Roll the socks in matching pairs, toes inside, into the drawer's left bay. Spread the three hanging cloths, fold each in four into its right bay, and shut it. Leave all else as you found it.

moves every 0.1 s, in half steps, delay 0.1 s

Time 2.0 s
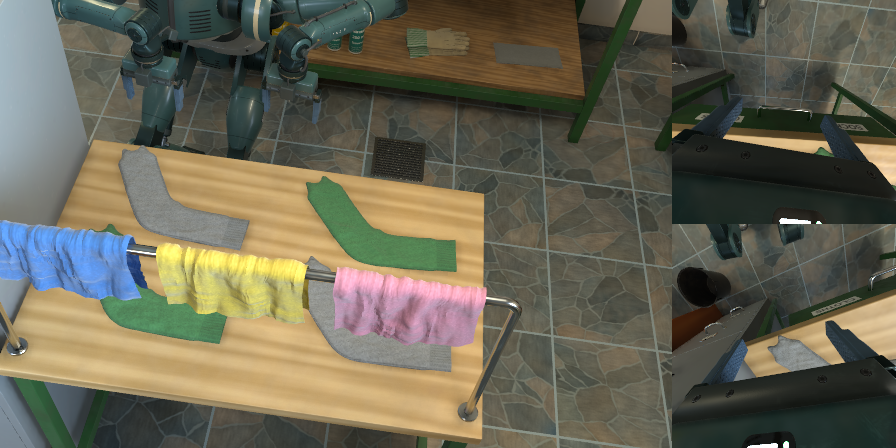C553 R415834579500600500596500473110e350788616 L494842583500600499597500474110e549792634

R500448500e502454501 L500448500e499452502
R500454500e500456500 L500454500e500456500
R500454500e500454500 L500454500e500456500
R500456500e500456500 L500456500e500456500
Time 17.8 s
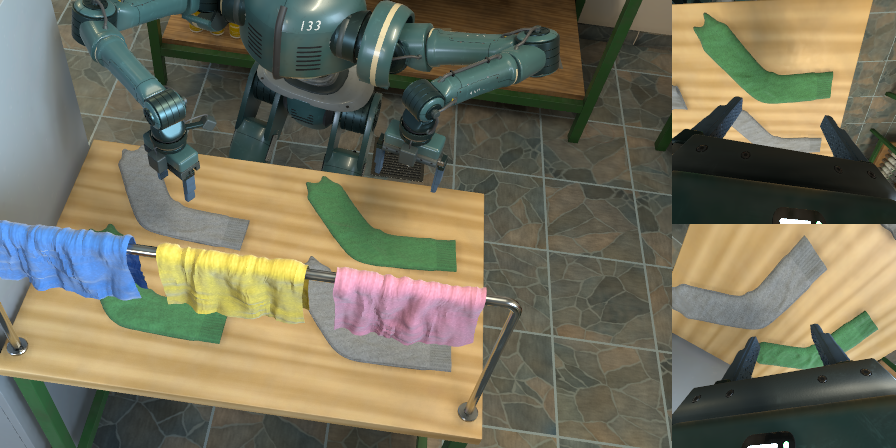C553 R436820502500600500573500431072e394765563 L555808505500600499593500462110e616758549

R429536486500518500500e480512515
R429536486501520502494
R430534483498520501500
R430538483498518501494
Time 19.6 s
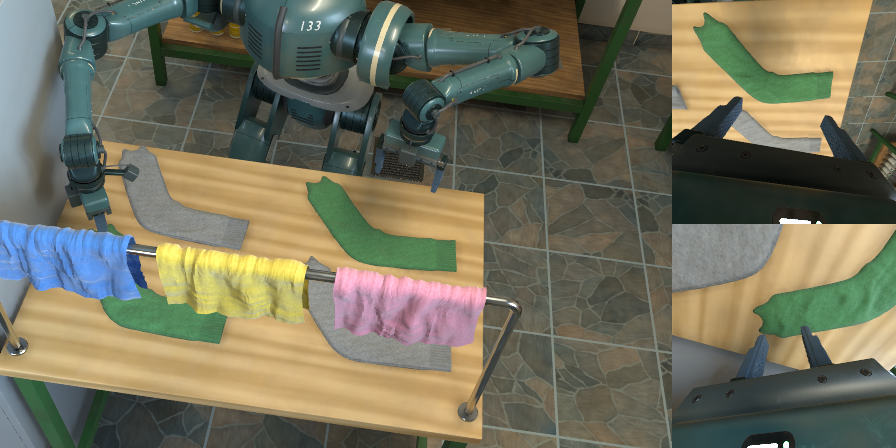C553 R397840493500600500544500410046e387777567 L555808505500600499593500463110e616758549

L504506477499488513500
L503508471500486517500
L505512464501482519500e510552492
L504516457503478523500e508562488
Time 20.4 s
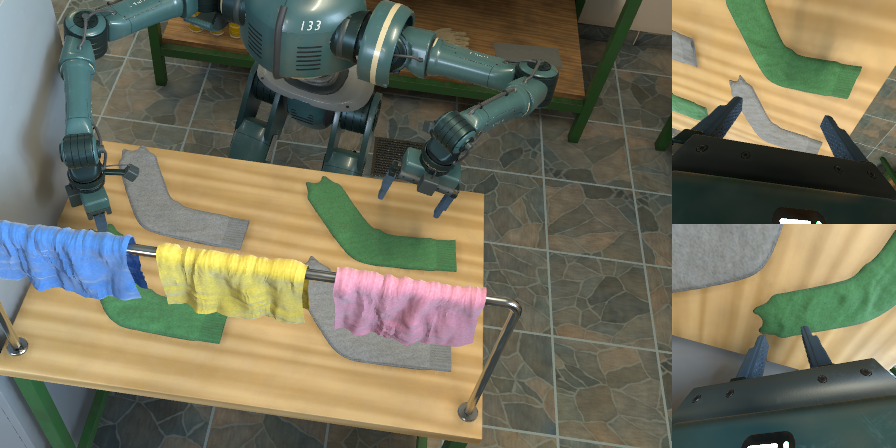C553 R397840493500600500544500410046e387777567 L556813490473596499596526487110e619778545

L465544441512480525500e472578457
L450550441514484523500e459576448
L433552441515488520500e445572440
L416552443516490517500e435562436
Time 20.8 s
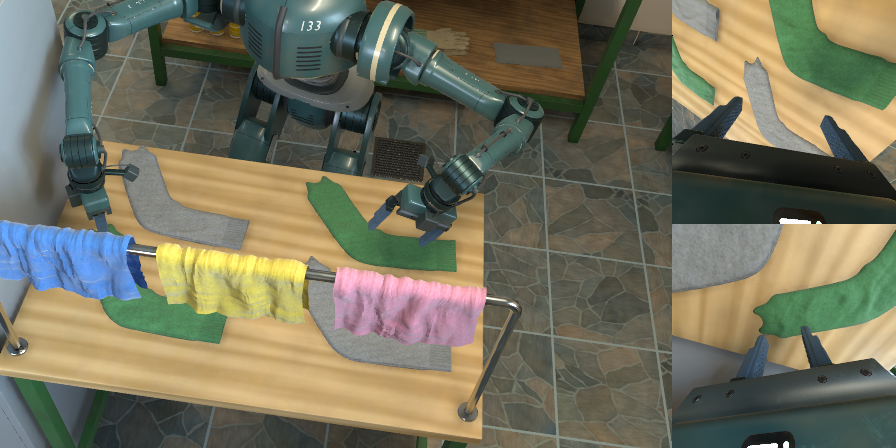C553 R397840493500600500544500410046e387778567 L549823478455589503590544504110e613795536

L401550448516494513500e422552430
L385544452515498509500e410540427
L373536459514502503500e399524427
L365526466510504498500e388510427
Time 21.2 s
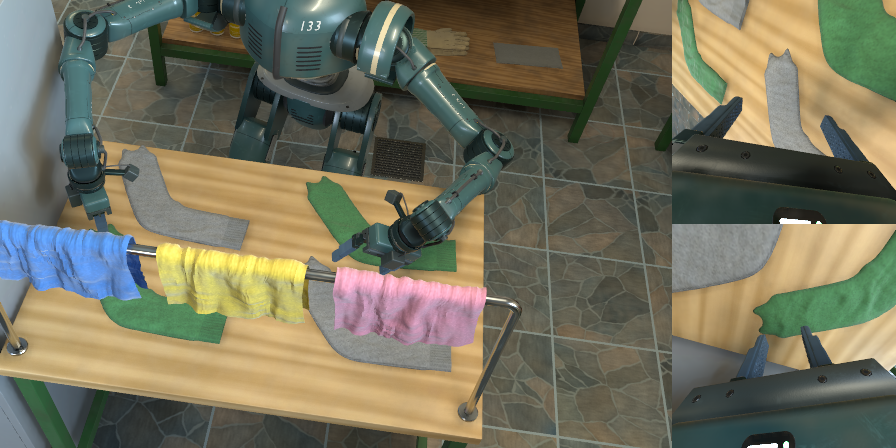C553 R397840493500600500544500410046e387778567 L529834467446584512584552513110e596807522

L362518474505506491500e385494435
L364508480501506487500e384480444
L368498485497508482500e381466451
L379492489492508480500e385456461
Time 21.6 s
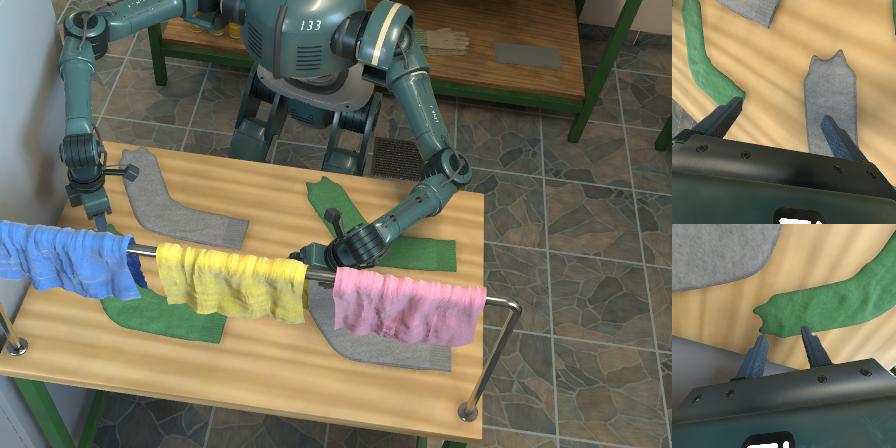C553 R397840493500600500544500410046e387778567 L500838460452585519587547513110e572806508

L386486490486508477500e385450471
L400484489482508477500e394444483
L414484490479508476500e399440491
L429486486478506477500e408448501
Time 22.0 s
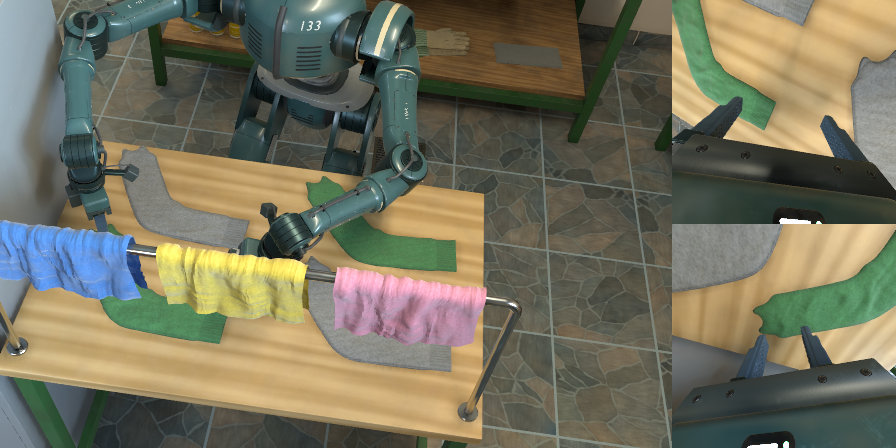C553 R397840493500600500544500410046e387778567 L476836458467593515594533504110e547796501

L439486484476506478500e415454509
L453488480474506478500e427454512
L463486478473508481500e436458513
L469484478476506484500e445468518
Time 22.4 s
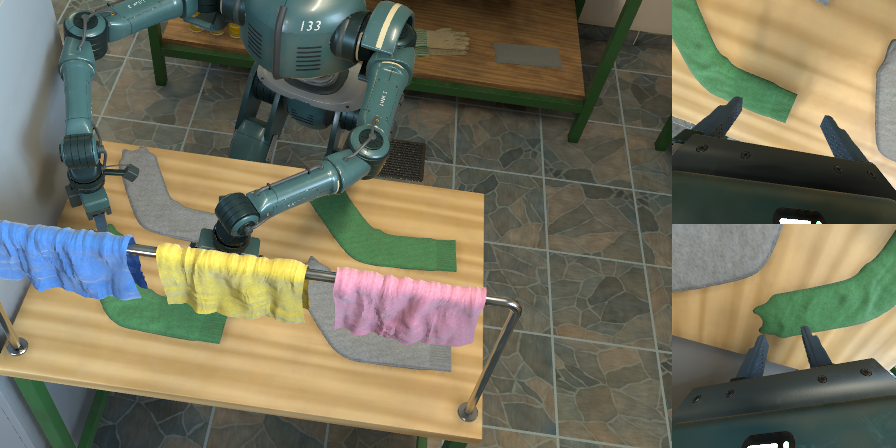C553 R397840493500600500544500410046e387778567 L463833455484599500599516495110e529785503

L478484479479506487500e455474516
L484486481482504488500e466482516
L490484485485504491500e472480511
L492490490489502494500
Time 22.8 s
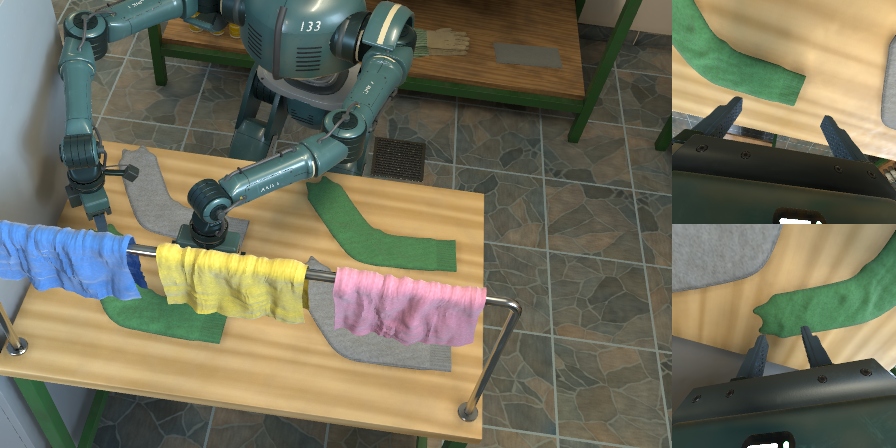C553 R397840493500600500544500410046e387778567 L458829450495599485599504489110e519779506

L495494493
L498498496497500499500
hold
hold
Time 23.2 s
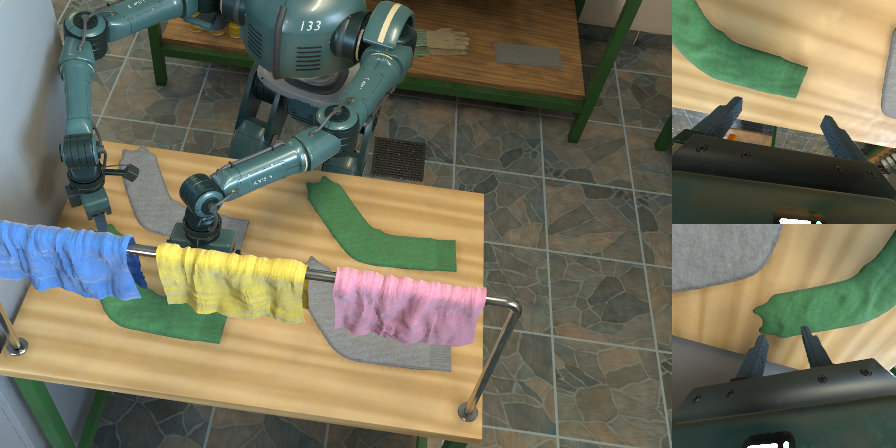C553 R397840493500600500544500410046e387778567 L457828449498598479599500488110e516777507

hold
R500504500 L500506500500500500496
R500508500 L500514500498500501485
R500516500 L499528498
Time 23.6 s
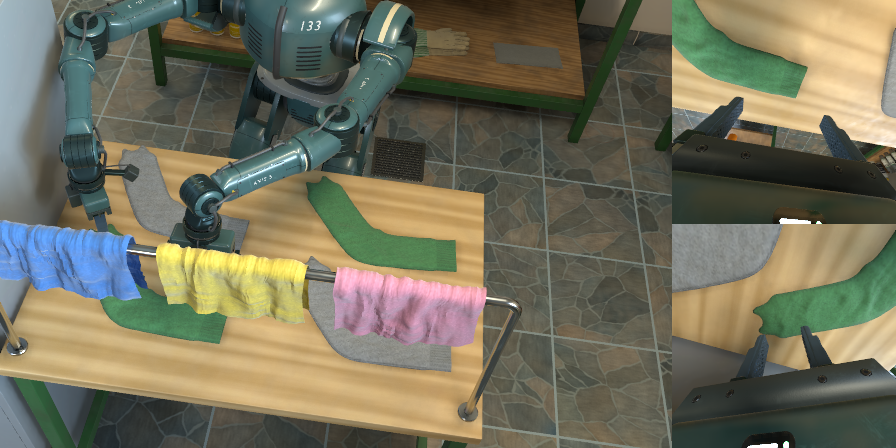C553 R397841493500600500544500410046e387778567 L457828449498598479599500488103e516778507

R500522500500502500500 L498540496496500502485
R501524502 L498546496496500502500
R501526502499502498497 L500546496494500500485
R501526502 L500546494
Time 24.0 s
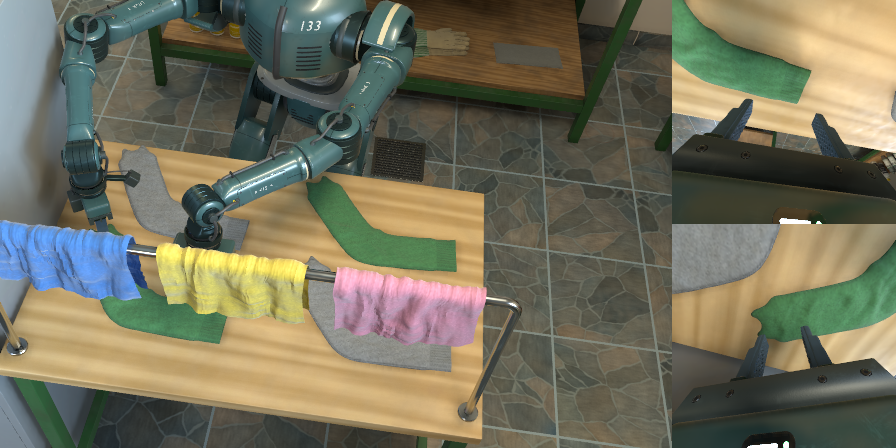C553 R397845493500600500543500410046e387780567 L457837448497597476599500488079e518781507

R500526500 L498546494494500500484
R501526502 L498546496
R503526501500502500500 L498546496494500502486
R501524502 L498546494
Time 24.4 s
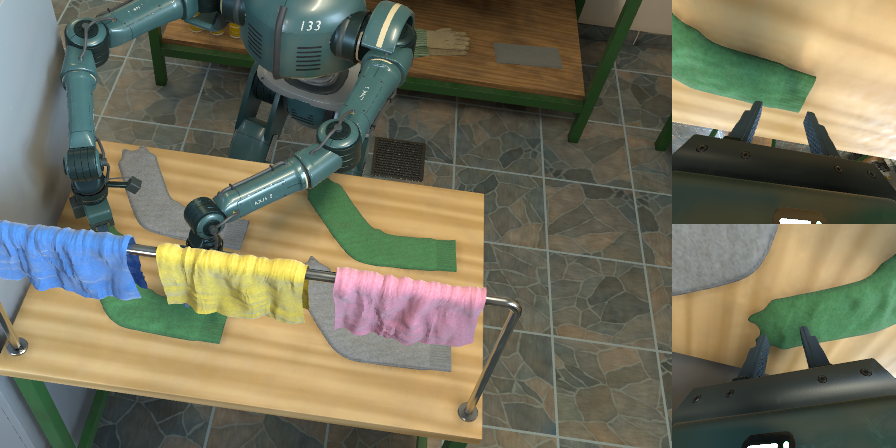C553 R398851494501600500543500410043e387783567 L457846447497596473599500488054e518787506

R500522500 L498542496496500500494
R501518502 L498530496496500500500
R500512500 L499520498
R500504500 L502510499
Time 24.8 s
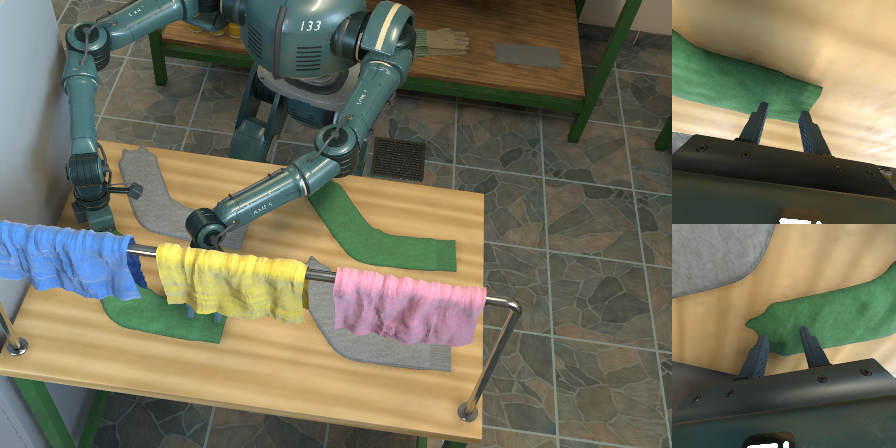C553 R398855494501600500542499409043e387785567 L456854446496595470599500488044e518791507

L500504500
hold
R500500500
hold
R500504500 L500502500
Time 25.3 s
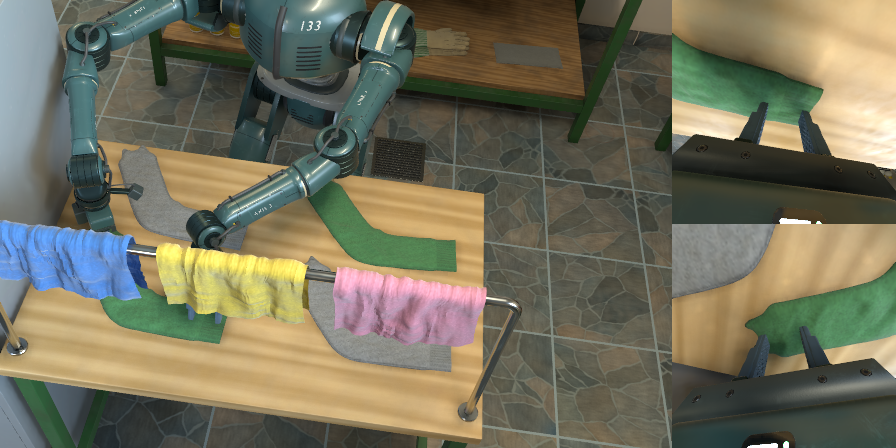C553 R398855494500600500542499409043e387785567 L456855446496595470599500488044e518792507

R500506500 L499504498
R500508500 L499506498
R500506500 L499506498
R500506500 L499506498
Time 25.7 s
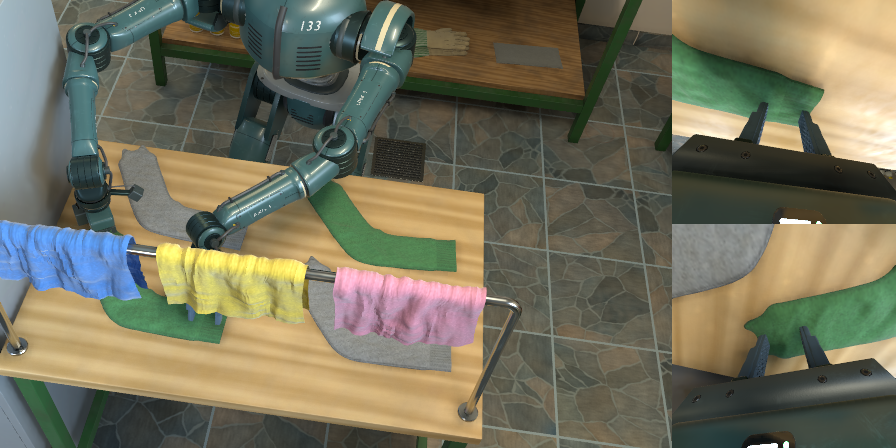C553 R398857494500600500542499409043e387786567 L456856446497595470599500488044e517792507

R500508500 L499508498
R500508500 L499508498
R500508500 L499506498
R500506500 L499504498
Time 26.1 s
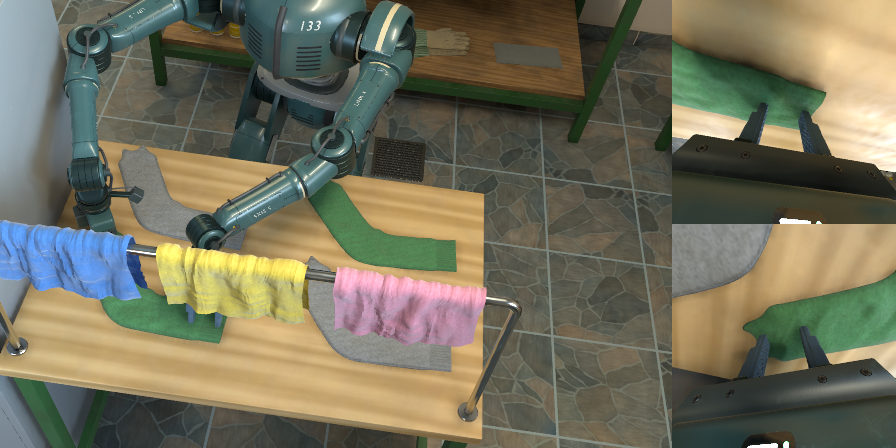C553 R398858494500600500542499409043e387786567 L456857445496595470599500488044e516793508

R500508500 L499506498
R500508500 L501508497
R500506500 L501506497
hold
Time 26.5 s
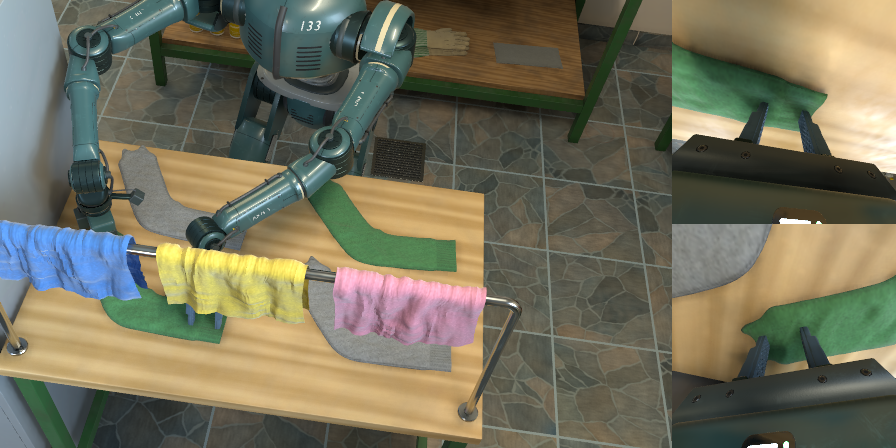C553 R398860494500600500542499409043e387787567 L456859445496595470599500488044e515794509

R500502500
hold
hold
hold
R500502500 L499504498
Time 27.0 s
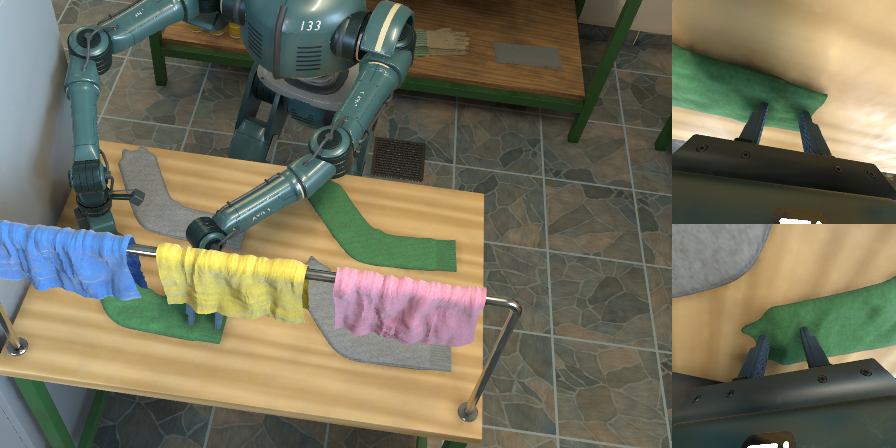C553 R398860494500600500542499409043e387787567 L456859445496595470599500488044e515794509

R500506500 L499506498
R500508500
R500508500
hold
R500510500 L499508498
hold
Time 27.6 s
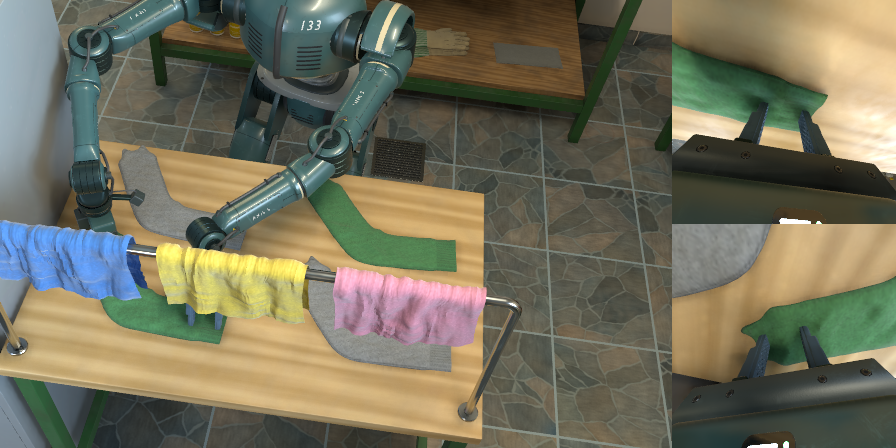C553 R398860494500600499542499409043e387788566 L456859445496595470599500488044e515794509

R500508500502500499496 L499508498500500500495
R499508498 L497508499
R501508497500500500495 L497508499500500500496
R500508496 L496508500
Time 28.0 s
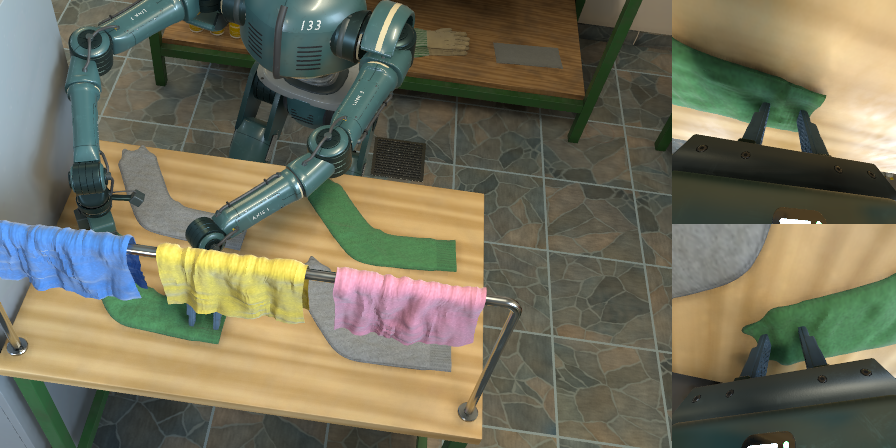C553 R398860494500600500542500409040e388788566 L456859445496595469599500488039e514795509

R501508497500500500495 L496508500500500500495
R502508495 L496508500
R503508497502500499496 L496508502500500500495
R502510495 L494508500
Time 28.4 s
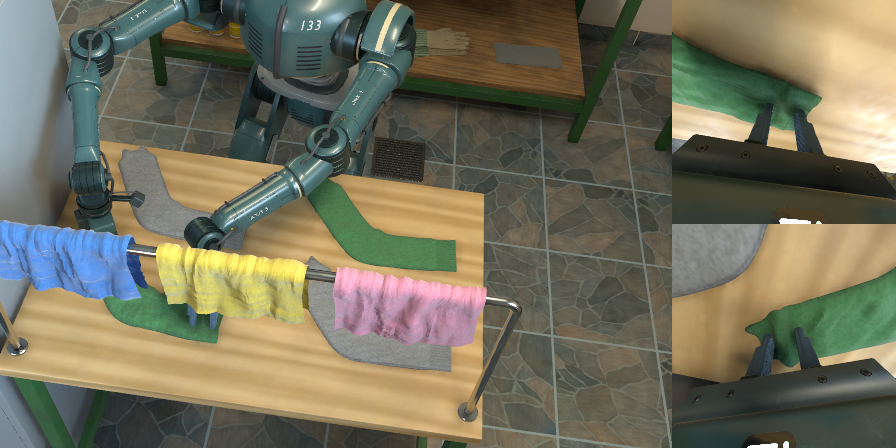C553 R398860493500600500542499409030e388788566 L455859445496595469599500488030e513795510

R503508497500500500495 L496508500502500499496
R503510497 L494510500
R501510497500500500496 L496508502500500500495
R503508497 L494508502
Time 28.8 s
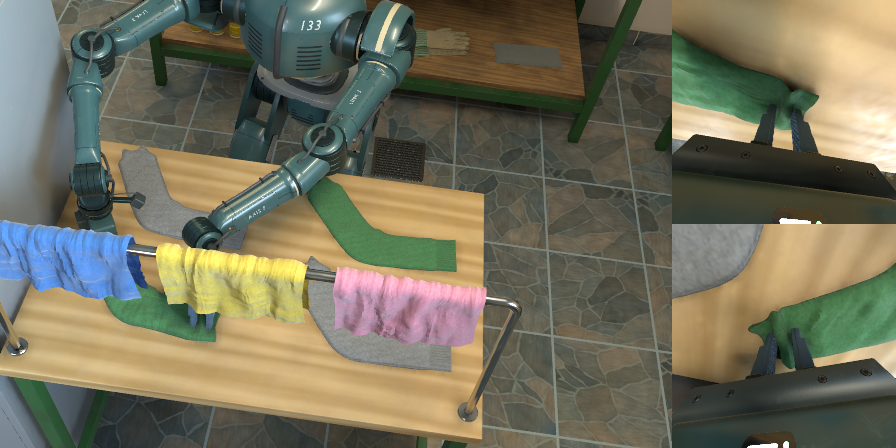C553 R398860492500600499541499409021e389788565 L454859445497595469599500488022e511795511

R503510497502500499495 L496510500500500500496
R502510495 L494510500
R503508497502500499496 L496510500503500501496
R502508495 L494510500
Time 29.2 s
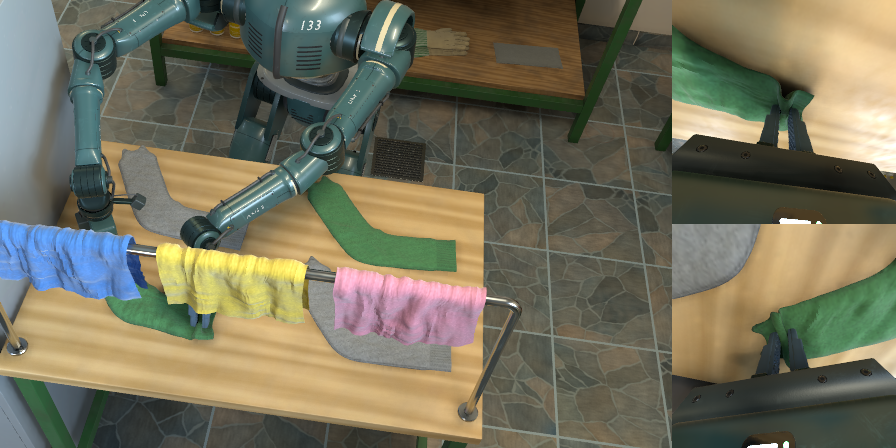C553 R399860491500600500541500409013e390788564 L453859445497595469599500488013e511795511

R503510497500500500497 L496508502500500500497
R503510497 L496510502
R501510497 L496510500
hold
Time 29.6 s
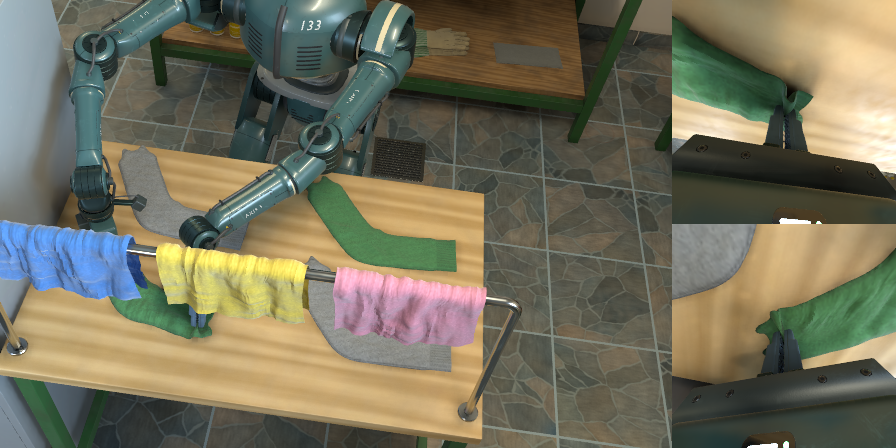C553 R399860491500600499541499409003e391788564 L453859445496595469599500488004e510795512

R502510495 L494510500
hold
hold
hold
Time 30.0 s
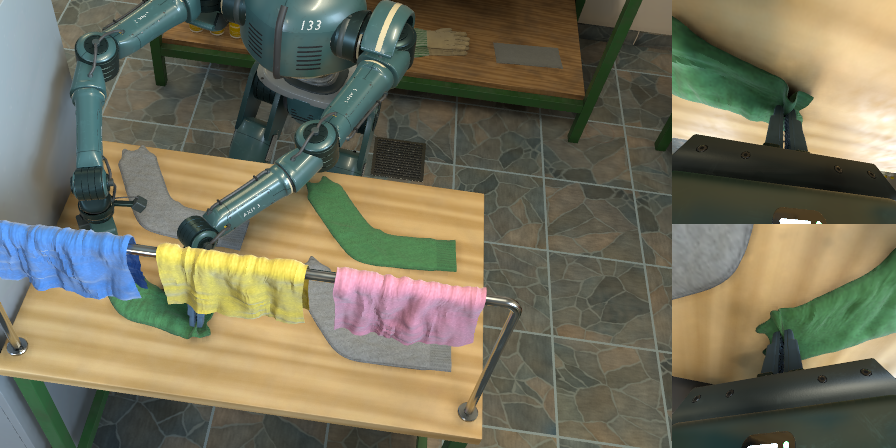C553 R399860490500600499541499409003e392789563 L452859445496595469599500488004e508795513

R500502500 L498502501
R500494500 L498494501
R502476499 L499478503503500501500
R503460501 L501462502
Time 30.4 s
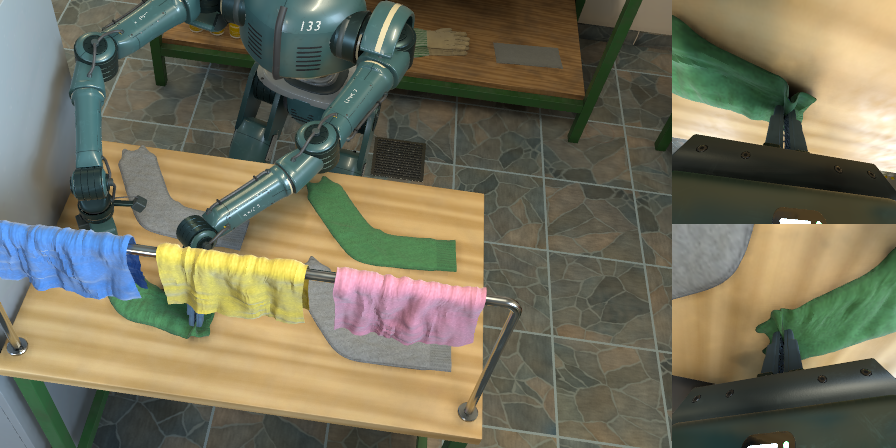C553 R399859490500600500541500409003e391788563 L452858445496595469599500488004e508795512

R502450499 L501452502504502498500
R502450499 L501452502
R502448499 L497450503502500499500
R503450501502498499500 L503452501502498499500
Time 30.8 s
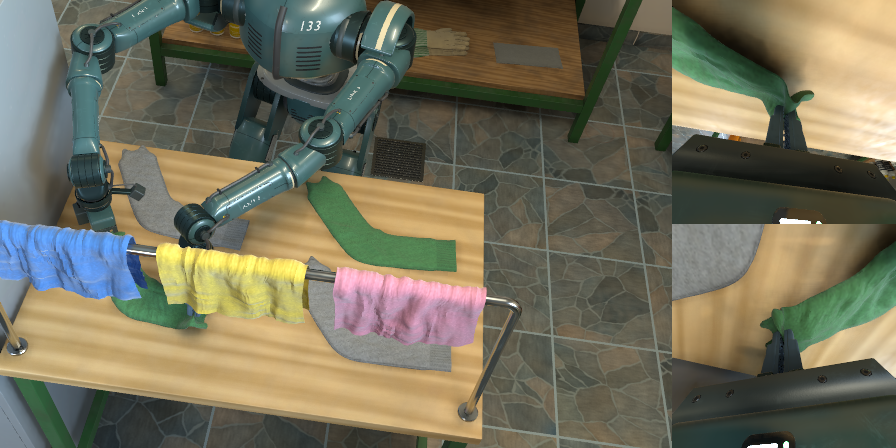C553 R400849490500600500541499409003e390784564 L452848446496596471599500487004e510790511

R504448498 L499450503
R502450499 L499452503504500500500
R502448499 L501450502
R502450499 L499452503
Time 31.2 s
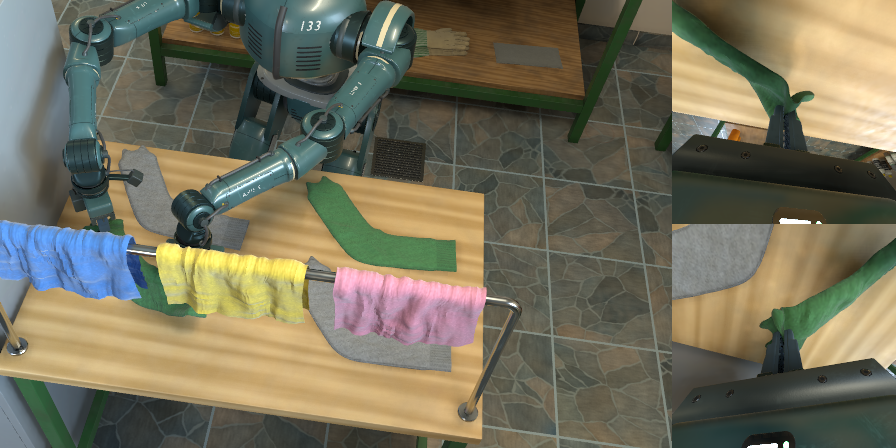C553 R400838490501600500542500409003e390779564 L452838446496596473599500488004e510785510

R502452499 L499452503502500499500
R502456499 L499458503
R502466499 L500468500502500499500
R502478499 L500480500
